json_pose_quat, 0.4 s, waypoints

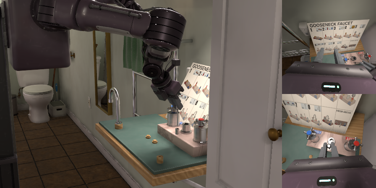R 528 -94 166, 58 19 -79, 31 -95 1, 13. L 598 146 351, 65 -13 -75, -20 -98 -1, 34. Base. Camera -127 -1214 522, 40 89 -23, 91 -41 -1
{"right": {"position": [0.528, -0.094, 0.166], "rotation": [0.048, -0.935, -0.149, -0.319], "gripper": 0.013}, "left": {"position": [0.598, 0.146, 0.351], "rotation": [0.033, 0.930, -0.097, 0.354], "gripper": 0.034}, "base": [0.000, 0.000, 0.000]}

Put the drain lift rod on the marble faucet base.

{"right": {"position": [0.528, -0.093, 0.161], "rotation": [0.050, -0.936, -0.149, -0.315], "gripper": 0.000}}
